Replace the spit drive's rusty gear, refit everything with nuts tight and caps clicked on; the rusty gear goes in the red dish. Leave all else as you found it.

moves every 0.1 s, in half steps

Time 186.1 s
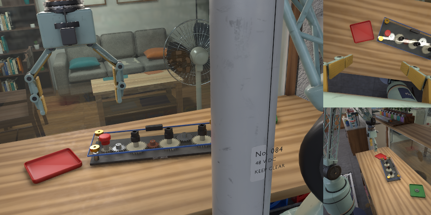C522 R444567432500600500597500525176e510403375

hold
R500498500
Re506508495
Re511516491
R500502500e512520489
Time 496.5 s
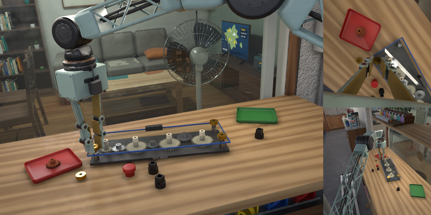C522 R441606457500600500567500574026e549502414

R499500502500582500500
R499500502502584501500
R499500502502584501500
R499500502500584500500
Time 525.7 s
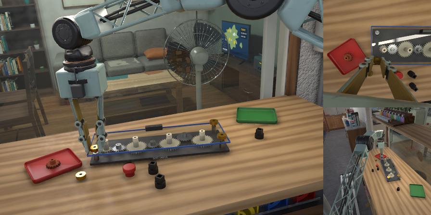C522 R440606457500600500600500500027e549502414

hold
hold
hold
R500500500500530500500
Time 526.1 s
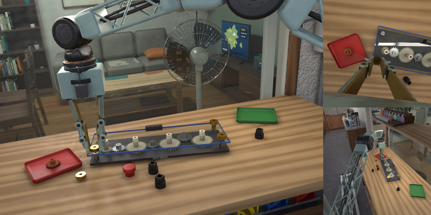C522 R440606457500600500599500511026e549502414

R500500500500566500500
R500500500500588500500
R500500500500590500500
R500500500500590500500
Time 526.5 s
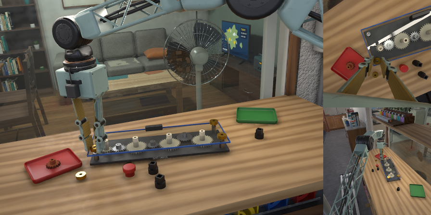C522 R441606457500600500589500454029e549502414

R500500500500586500515
R500500500500556500500
hold
hold
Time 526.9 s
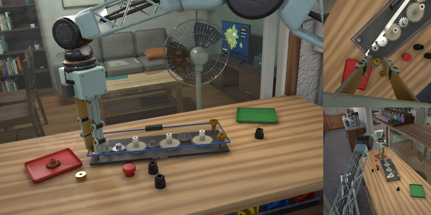C522 R441606457500600500569500428044e549502414

hold
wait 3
R500486500
R498472499500494500500
R497470491500468500500
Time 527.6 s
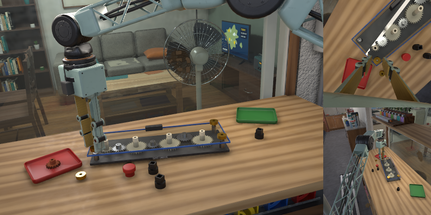C522 R441604457500600500571500429044e549502414

R491480482500440500500
R489490470500426500500
R486492464500422500500
R484496457500424500500
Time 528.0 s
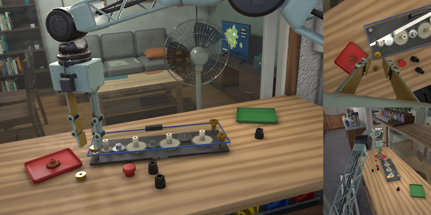C522 R438600452500600500596500471044e548501411

R481500453500424500500
R482506451500422500500
R484512457500424500500
R485520463500424500500
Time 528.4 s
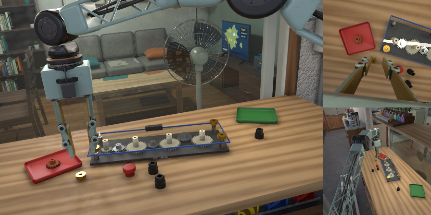C522 R435601442500600500596500527044e546501406

R488526468500424500500
R493528478500424500500
R495528489499424502500
R496526495497424501500
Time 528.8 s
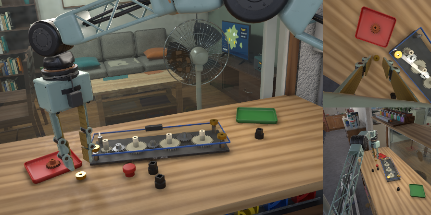C522 R433607437500600501566500575044e544503403

R499522497500428500500
R498516499500454500500
R501512498
R500508500
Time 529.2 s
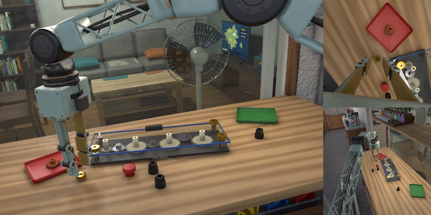C522 R433611437500600500537500593044e544504403

R500504500
R500502500
hold
hold
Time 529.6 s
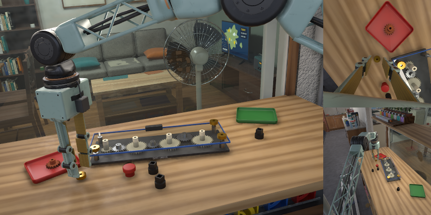C522 R433612437500600500537500593044e544504403

hold
hold
R500512500
R500522500
R500526500
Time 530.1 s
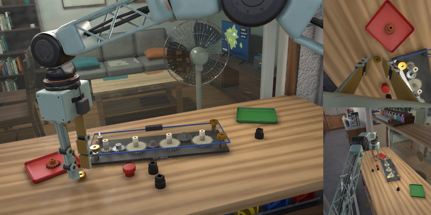C522 R433614437500600500537500593044e543505403

R500520500
R500512500
R500508500
hold
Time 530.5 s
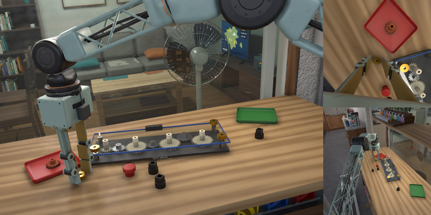C522 R433617437500600500537500593044e543506403

R500500500500500500460
R500500500500500500460
R500500500500500500460
R500500500500500500469
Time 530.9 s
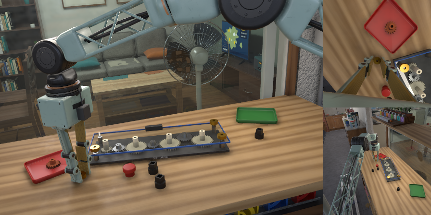C522 R433617437500600500537500593029e543506403

hold
hold
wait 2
R500488500
R500476500
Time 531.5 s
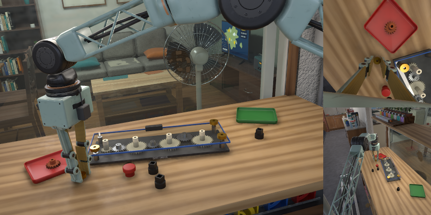C522 R433617437500600500537500593028e543505403

R500462500
R500460500500494500500
R501460503500468500500
R501460506500442500500
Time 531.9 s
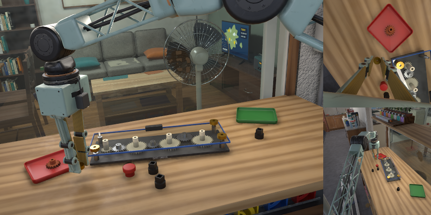C522 R433608437500600500528500596028e544503403

R502458521500428500500
R504458537500424500500
R507470553498424499500
R508484562500426500500
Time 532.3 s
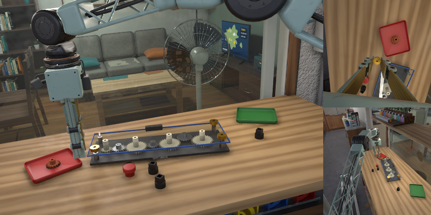C522 R434600444500600500474500597028e545503407

R508496566500426500500
R509500567501426498500
R508502569503424499500
R508502566502424501500
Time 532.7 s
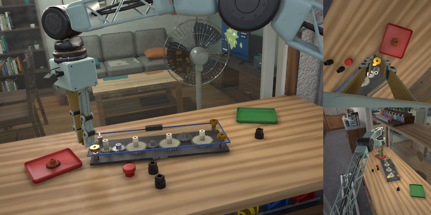C522 R435600458500600499427501569028e545508415

R508500566502424501500
R508502566500426500500
R511500566501426498500
R509502565502424501500
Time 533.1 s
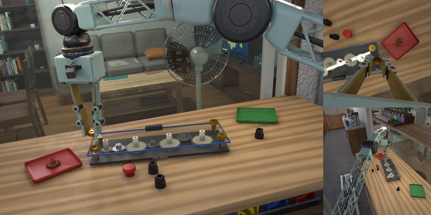C522 R437599472500600499402500520028e545516424

R506502558502424501500
R506502551502424501500
R503506538503426499500
R504508529503430499500
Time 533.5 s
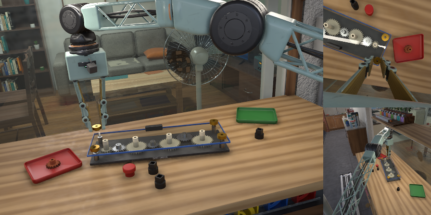C522 R438600482499600500406499465028e544524430

R501510516501456498500
R501508506500484500500
R500506500
R500504500
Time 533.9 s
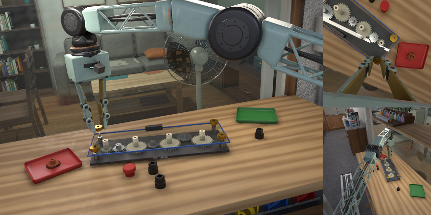C522 R439602485500600500415500447028e544526431

hold
hold
hold
hold
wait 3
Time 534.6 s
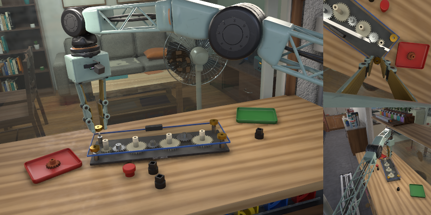C522 R439602485500600500415500447028e544526431

R501502498
R501506498
R500512500
R500514500
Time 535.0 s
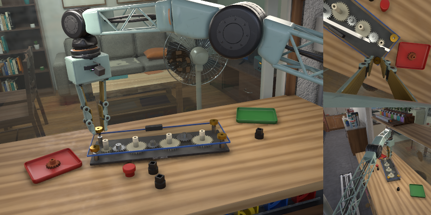C522 R439604484500600500415500447028e544525431

R500516500
R500512500
hold
hold
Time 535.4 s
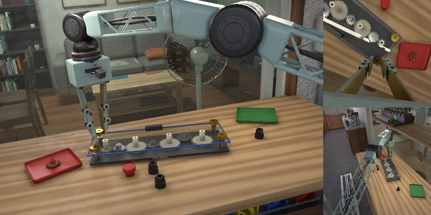C522 R439606485500600500415500447028e544525431

hold
hold
R498502499500534500500
R498502499500568500500
R498502499500584500500
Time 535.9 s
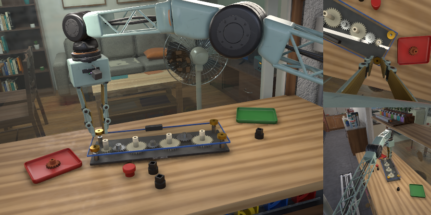C522 R439606485500600500405500469028e544525431

R498502499500584500500
R498502499500584500500
R498502499500584500500
R498502499500586500500
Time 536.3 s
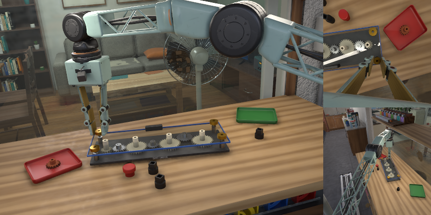C522 R439606485500600500404500529028e544525431

R498502499500586500500
R498502499500584500500
R498502499500584500500
R498502499500584500500
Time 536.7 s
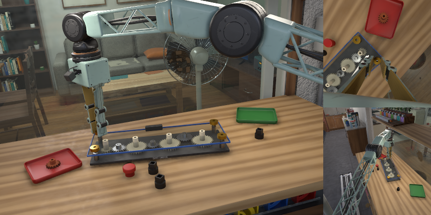C522 R439606485500600500439500579028e544525431

R498502499500586500500
R498502499500584500500
R498502499500584500500
R498502499499586502500
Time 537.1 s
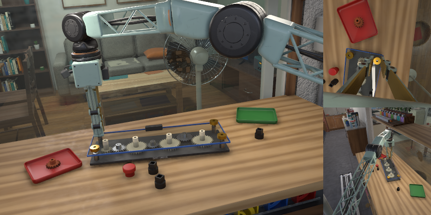C522 R439606484500600500496500600028e544525431

R498502499499586502500
R497502501500584500500
R497502501500584500500
R497502501499584502500
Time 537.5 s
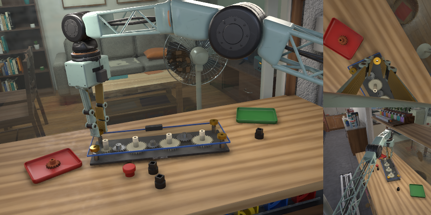C522 R439606484500600500556500583028e544525431

R498502499499584502500
R497502501500584500500
R498502499500584500500
R497502501499584502500
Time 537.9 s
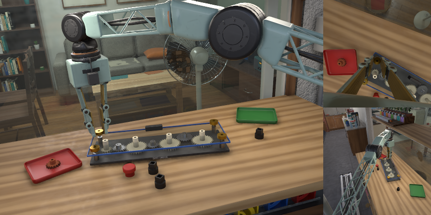C522 R439606484500600500593500536028e544526431

R499502502501584503500
R499502502500584500500
R498502499500584500500
R498502499499584502500
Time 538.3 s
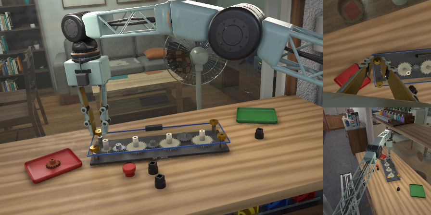C522 R439606484501600500597499474028e544526431

R500502500501584503500
R500502500500584500500
R500502500500584500500
R500502500500584500500
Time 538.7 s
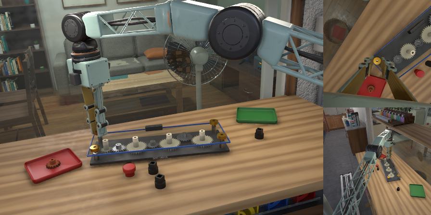C522 R439606484500600500564500423028e544526431

R500502500500584500500
R500502500500584500500
R500502500502584501500
R500502500500580500510
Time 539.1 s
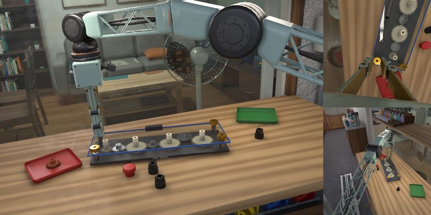C522 R439606484500600500507500400028e544525431

R500502500500554500508
hold
hold
R500500500500496500500
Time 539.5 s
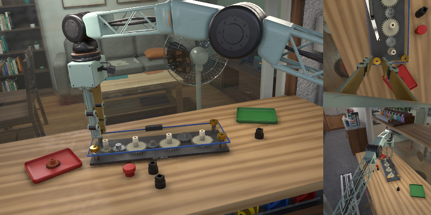C522 R439606484500600500483500401037e544525431

R500500500500468500500
R500500500500436500500
R500498500500418500500
R500500500500416500500
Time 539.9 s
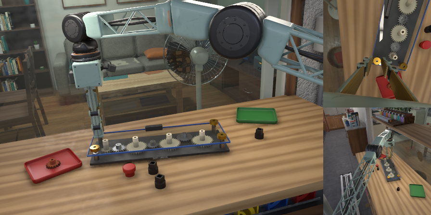C522 R439606484500600500522500402036e544525431

R500500500500416500500
R500500500500416500500
R500498500500416500500
R500498500500416500500
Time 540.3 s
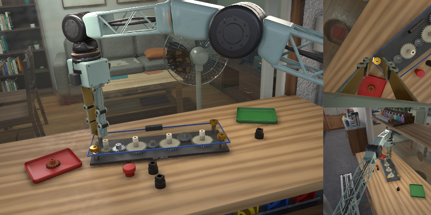C522 R439606484500600500574500433036e544525431

R500500500500416500500
R500500500500416500500
R500500500500418500500
R500500500500418500500
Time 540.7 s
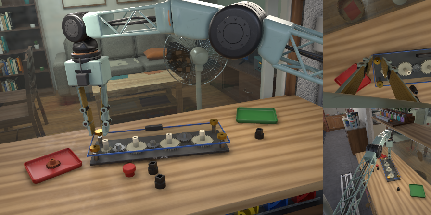C522 R439606484500600500599500489036e544525431

R500500500500416500500
R500500500500416500500
R500500500500416500500
R500500500500416500500
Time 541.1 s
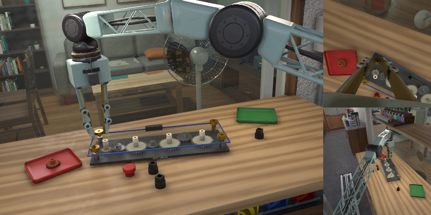C522 R439606484500600500587500549036e544525431

R500498500500416500500
R500498500500416500500
R500500500500418500500
R500500500500418500500
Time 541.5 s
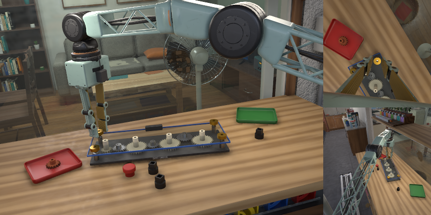C522 R439606484500600500543500590036e544525431

R500500500500416500500
R500500500500416500500
R500500500500416500500
R500500500502418501500
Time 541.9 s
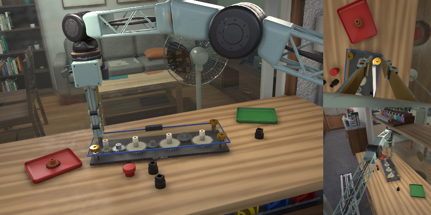C522 R439606484500600500482500598036e544526431

R500500500502418501500
R500498500500416500500
R500500500500416500500
R500500500500416500500
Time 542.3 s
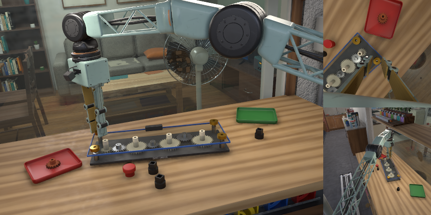C522 R439606485500600500428500570037e544525431

R500498500500416500500
R500502500501416498500
R500502500500416500500
R500496500500416500500
